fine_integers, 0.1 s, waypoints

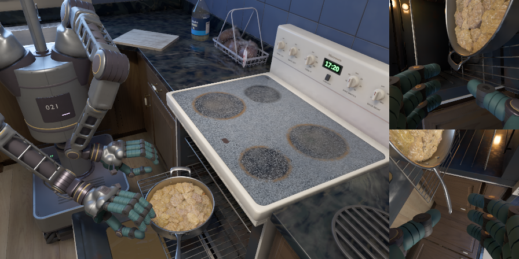R 846 211 342, 69 66 -31, 10 34 93, 56, tips 0 -43 232, 37 40 235, 0 41 234, -37 40 234. L 495 351 314, 21 89 -40, -8 -39 -92, 55, tips 0 43 232, 37 -40 235, 0 -41 234, -37 -40 234. Camera 1508 109 1270, -73 34 -59, 42 91 2
84596,21077,34229,6673,20677,13861,5587,0,-4329,23197,3685,4006,23469,0,4088,23407,-3685,4041,23428,49484,35057,31377,-19719,2171,-1640,5546,0,4286,23190,3685,-3998,23467,0,-4090,23443,-3685,-4006,23420

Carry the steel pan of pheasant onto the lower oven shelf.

84588,21143,34103,6615,20712,13910,5633,0,-4319,23207,3685,4047,23479,0,4099,23400,-3685,4081,23417,49423,34771,31651,-19675,2110,-1586,5539,0,4322,23159,3685,-4017,23439,0,-4221,23390,-3685,-4018,23413
